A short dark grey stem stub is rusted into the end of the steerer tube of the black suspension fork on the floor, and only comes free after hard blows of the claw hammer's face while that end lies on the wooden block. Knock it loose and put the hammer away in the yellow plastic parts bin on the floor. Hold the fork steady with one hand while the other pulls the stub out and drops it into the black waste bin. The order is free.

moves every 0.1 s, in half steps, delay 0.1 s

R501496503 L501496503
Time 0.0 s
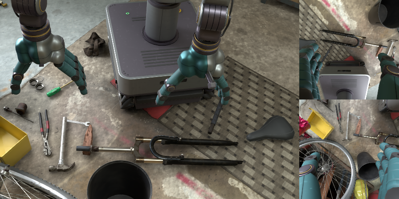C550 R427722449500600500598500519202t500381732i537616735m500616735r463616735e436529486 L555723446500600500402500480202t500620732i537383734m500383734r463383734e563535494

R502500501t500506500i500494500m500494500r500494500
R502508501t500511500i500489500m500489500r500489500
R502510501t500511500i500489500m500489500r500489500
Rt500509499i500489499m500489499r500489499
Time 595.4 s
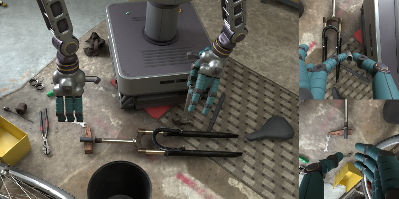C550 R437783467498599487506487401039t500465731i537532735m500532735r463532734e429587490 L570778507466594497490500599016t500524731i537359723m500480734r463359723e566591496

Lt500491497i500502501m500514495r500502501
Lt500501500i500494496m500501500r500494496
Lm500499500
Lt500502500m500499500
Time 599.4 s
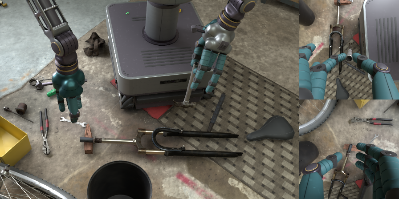C550 R437783468498599489474510596048t500461732i537537735m500537735r463537734e395613537 L569743507467594496489501599016t500524731i537375731m500480734r463376732e560559493

R500498500495500502500
hold
hold
hold
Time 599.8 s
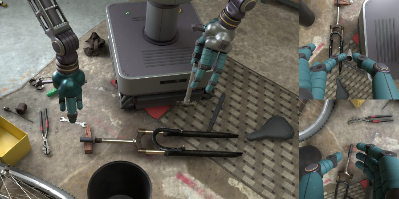C550 R437783468498599487477512597048t500461732i537537735m500537735r463537734e394615541 L569742507466594497490500599016t500524731i537375731m500480734r463376732e560557493

hold
hold
hold
R503496499
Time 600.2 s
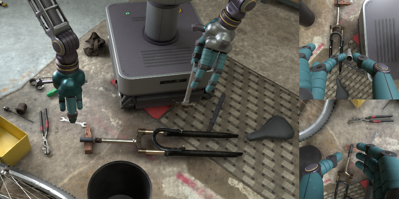C550 R437783468498599487477512596048t500461732i537537735m500537735r463537734e394615541 L569742507466594497490500599016t500524731i537375731m500480734r463376732e561557493

hold
R502496501
hold
hold
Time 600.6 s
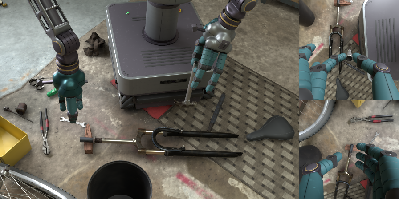C550 R437783467498599487477512596048t500461732i537537735m500537735r463537734e394615541 L569742507466594497490500599016t500524731i537375731m500480734r463376732e561557493

R508484501503500493500e495494502 L494474498
R517472505505502483500 L487452495
R524458505508502475500 L480434490
R529452508510502470500 L479434489
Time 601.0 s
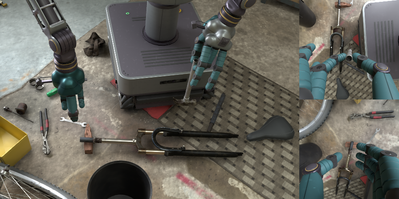C550 R440780468505599489478512597048t500461732i537537735m500537735r463537734e393614542 L567737506466594496490500599016t500524731i537375731m500480734r463376732e560553493

R534446505512502466500e483476510 L477436486
R534444505513504462500e485494526 L476436486
R536444506511504461500e489512537 L472438484
R537444504511504461500e494524541 L468440483
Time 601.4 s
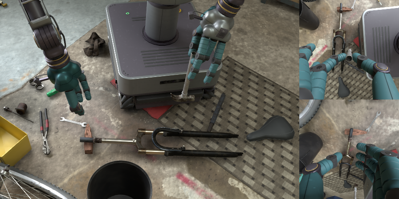C550 R447770469527596496483509598048t500461732i537537735m500537735r463537734e389608544 L562725503467594496490500599016t500524731i537375731m500480734r463376732e556540496

R538446507511502461500e500536541 L467444480
R536446506511502461500e507542535 L466444477
R538448507511502461500e513546531 L464444477
R543448507510504461500 L463444479
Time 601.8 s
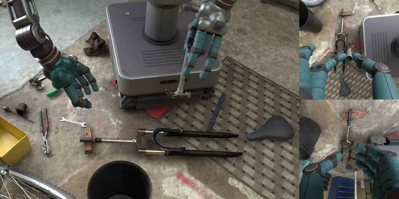C550 R455759470550587502487505599048t500461732i537537735m500537735r463537734e388612551 L555714499467594496490500599016t500524731i537375731m500480734r463376732e553527499

R546450508510502461500 L463446479
R546450508507502462500 L464444477
R550450510507502462500 L464444477
R554452511507500462500 L465444479
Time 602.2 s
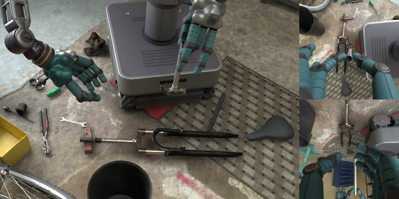C550 R464749472570571506490502599048t500461732i537537735m500537735r463537734e390620556 L548704494467594496490500599016t500524731i537375731m500480734r463376732e552515504

R556454510507500462500 L463444479
R559456509505500461500 L464444477
R562456512505500461500 L464444477e491460527
R565456511503500460500 L466446477
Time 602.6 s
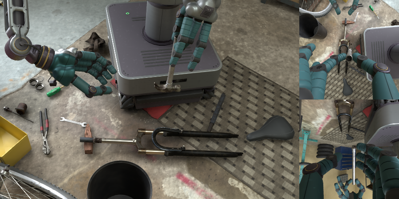C550 R476740474586550508491500600048t500461732i537537735m500537735r463537734e396629557 L540694489467594496490500599016t500524731i537375731m500480734r463376732e551505510

R566456512503500460500 L463444479
R565458511503500460500 L463444479
R565458511503498460500 L464444477
R560460512504498463500 L466446477
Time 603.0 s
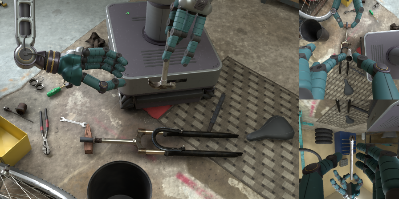C550 R489731475596526509491500600048t500461732i537537735m500537735r463537734e404639557 L533684484467594497490500599016t500524731i537375731m500480734r463376732e548496516

R555464509502500468500 L467448480e475476529
R546468508502500473500 L472452484
R538474507502500479500 L477462488
R528480505502498484500 L485472489
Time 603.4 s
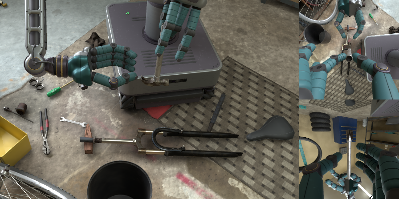C550 R499724477599506509491500600048t500461732i537537735m500537735r463537734e413647556 L526675480467594497490500599016t500524731i537375731m500480734r463376732e544490522

R516488504 L493484495
R507494503500500496500
hold
hold
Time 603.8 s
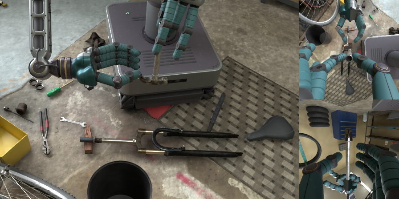C550 R501722477600500509491500600048t500461732i537537735m500537735r463537734e417650555 L524673479467594497490500599016t500524731i537375731m500480734r463376732e543488524

hold
hold
hold
hold
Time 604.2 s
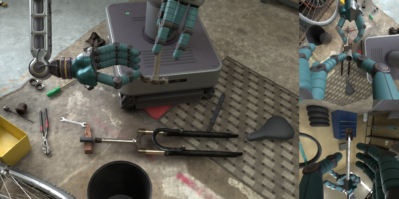C550 R501722477600500509491500600048t500461732i537537735m500537735r463537734e417650555 L525673479466594497490500599016t500524731i537375731m500480734r463376732e543488524

R501496503
hold
hold
R499496502
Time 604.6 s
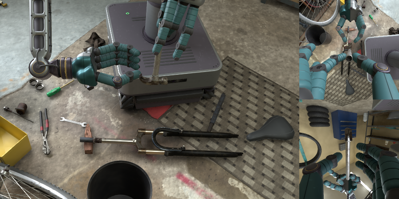C550 R501722478600500509491500600048t500461732i537537735m500537735r463537734e417650555 L525673479466594497490500599016t500524731i537375731m500480734r463376732e543488524

hold
R512496503t500501500i500499500m500499500
R531494504500504500500t500503499i500498499m500498499r500499499
R552496506500506500500t500501500i500499500m500499500r500500501
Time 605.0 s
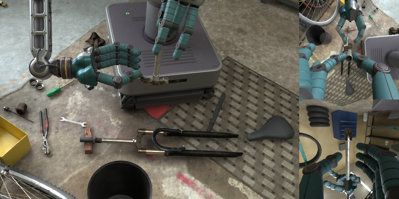C550 R503722478600500509491500600047t500461732i537537735m500537735r463537734e417650555 L525673479466594497490500599016t500524731i537375731m500480734r463376732e543488524

R564496507500506500500t500503499i500498499m500498499r500498500
R564496507500504500500t500505499i500497500m500497500r500497500e506512518
R559494505t500506498i500496499m500496499r500496499e504506506
R546496504t500499501i500501500m500501500r500499500e503502499
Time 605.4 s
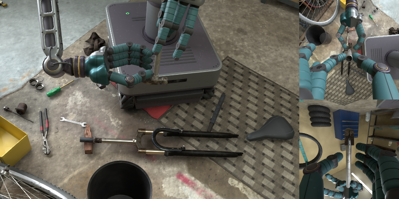C550 R515722479600500506494500600041t500465731i537534734m500534734r463534734e418652560 L525673479466594497490500599016t500524731i537375731m500480734r463376732e543488524

R537494504i500501501m500502501r500501501e505502498
R524496504i500502501m500502501e503502499
Re503500499
hold
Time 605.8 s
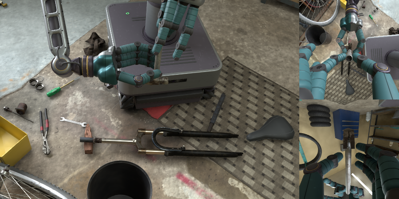C550 R521722479600500506494500600043t500463732i537535735m500535735r463535735e418653560 L525673479466594497490500599016t500524731i537375731m500480734r463376732e543488524

hold
Rt500505500i500495500m500495500r500494500
hold
Ri500495500m500495500r500494500
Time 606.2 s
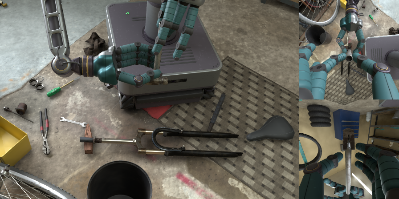C550 R521722479600500506494500600040t500465732i537533735m500533735r463533735e418653560 L525673479466594497490500599016t500524731i537375731m500480734r463376732e543488524

Rt500505500i500495500m500495500r500494499
Rt500504500i500495500m500495500r500494499
Rt500504500i500495500m500495500r500494500
Rt500504500i500495500m500495500r500495500
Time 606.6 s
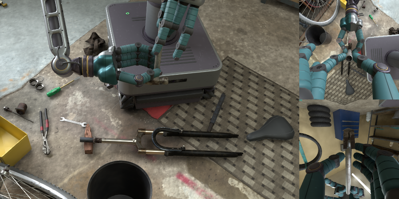C550 R521722479600500506494500600028t500470732i537527735m500527735r463525734e418653560 L525673479466594497490500599016t500524731i537375731m500480734r463376732e543488524

Rt500504500i500495500m500495500r500496500
Rt500504500i500495500m500495500r500495500
Rt500504500i500495500m500495500r500495500
Rt500499500i500499500m500494500r500499500 Li500501501m500528487
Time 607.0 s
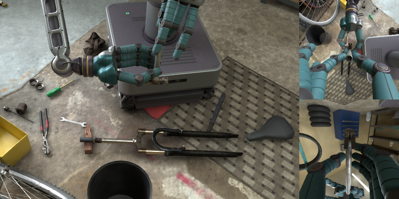C550 R521722479600500506494500600020t500473732i537522735m500522735r463521735e418653560 L525673479466594497490500599016t500524731i537375731m500480734r463376732e543488524

Rt500504499i500498499m500498499r500498499
Rt500512496i500495498m500496498r500495498
Rt500519492i500491496m500493496r500492496
Rt500520492i500490496m500491496r500491496
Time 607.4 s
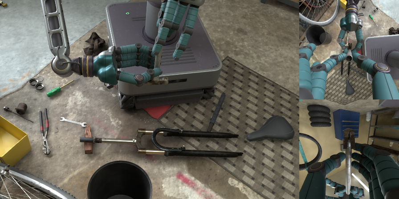C550 R521722479600500506494500600018t500474732i537521735m500520735r463520735e418653560 L525673479466594497490500599016t500524731i537376732m500480734r463376732e543488524

Ri500489496m500490496r500490496
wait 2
Rr500490497 L501498503t500491497m500515494
Lt500499500m500501500
Lt500501500m500499500
